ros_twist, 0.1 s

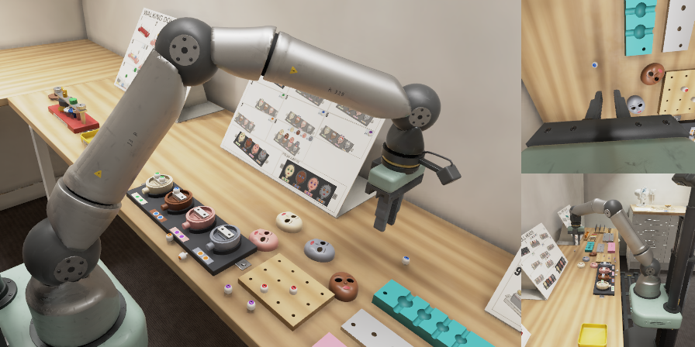R 513 -309 92, 0 0 -100, -100 1 0, 21. Base. Camera -98 -594 558, 60 61 -52, 73 -68 5

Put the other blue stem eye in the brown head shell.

twist: {linear: {x: 0.074, y: -0.133, z: -0.085}, angular: {x: 0.00, y: 0.00, z: 0.00}}
gripper: {position: 0.021}
cmd_vel: {linear: {x: 0.000, y: 0.000}, angular: {z: 0.00}}
